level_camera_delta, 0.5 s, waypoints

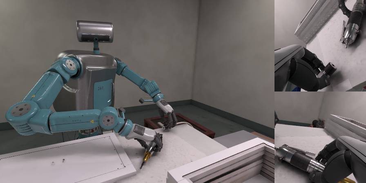R 59 352 540, 31 88 36, 91 -17 -37, 27, tips 15 25 124, 22 67 125, 5 66 125. L 165 343 721, 19 98 -4, -55 14 82, 16, tips 16 -32 124, 22 -63 125, 4 -63 125. Camera 374, 0 22 98, 100 0 0

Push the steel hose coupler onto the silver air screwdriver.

R500500500500500500485t504536485i498474490m500487495 L486500515500456499485t504465483i498521491m500512494
